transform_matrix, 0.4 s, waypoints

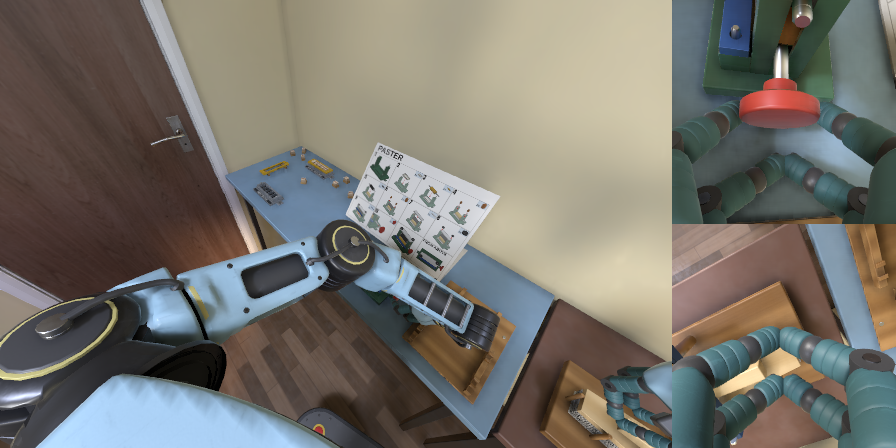R 370 -334 191, 0 0 -100, 71 71 0, 0, tips 19 -8 129, 19 4 128, -19 5 128, -19 -6 128. L 486 9 35, 40 57 -72, 91 -34 23, 41, tips 18 26 131, 19 -31 131, -19 -4 124, -19 6 124. Base. Camera 124 32 637, 62 34 -71, 48 -88 0
right matrix: -0.708 0.706 0.001 0.370 0.706 0.708 0.002 -0.334 0.001 0.002 -1.000 0.191; gripper: 0.000; thumb: 0.019 -0.008 0.129; index: 0.019 0.004 0.128; middle: -0.019 0.005 0.128; ring: -0.019 -0.006 0.128
left matrix: 0.114 0.910 0.399 0.486 0.749 -0.342 0.568 0.009 0.653 0.234 -0.720 0.035; gripper: 0.041; thumb: 0.018 0.026 0.131; index: 0.019 -0.031 0.131; middle: -0.019 -0.004 0.124; ring: -0.019 0.006 0.124
base: 0.000 0.000 0.000

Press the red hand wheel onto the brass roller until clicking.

right matrix: -0.708 0.706 0.000 0.371 0.706 0.708 0.000 -0.333 0.000 0.000 -1.000 0.191; thumb: 0.019 -0.007 0.129; index: 0.019 0.002 0.127; middle: -0.019 0.004 0.127; ring: -0.019 -0.004 0.127
left matrix: 0.112 0.910 0.398 0.490 0.748 -0.341 0.569 0.018 0.654 0.234 -0.719 0.034; gripper: 0.026; thumb: 0.018 -0.010 0.114; index: 0.019 0.021 0.102; middle: -0.019 0.016 0.110; ring: -0.019 -0.015 0.110
